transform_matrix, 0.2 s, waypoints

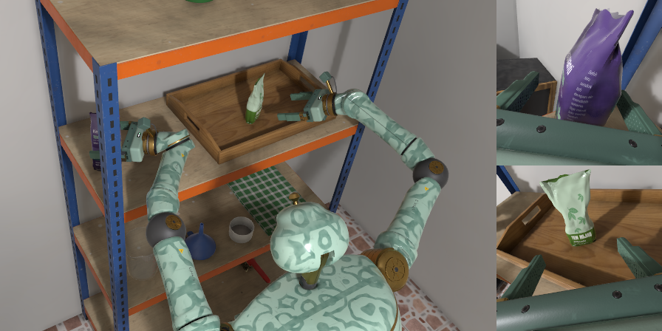R 679 -363 101, 75 50 -43, 55 -83 -1, 104. L 783 190 100, 62 78 -12, 78 -62 1, 110. Camera -323 598 1157, 55 -46 -69, -55 -83 12
right matrix: 0.368 0.550 0.750 0.679 0.230 -0.835 0.500 -0.363 0.901 -0.012 -0.433 0.101; gripper: 0.104
left matrix: 0.069 0.782 0.619 0.783 0.094 -0.623 0.777 0.190 0.993 0.005 -0.117 0.100; gripper: 0.110

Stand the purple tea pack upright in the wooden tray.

right matrix: 0.367 0.550 0.750 0.679 0.230 -0.835 0.500 -0.363 0.901 -0.012 -0.433 0.101
left matrix: 0.068 0.781 0.621 0.786 0.095 -0.624 0.775 0.193 0.993 0.006 -0.116 0.099
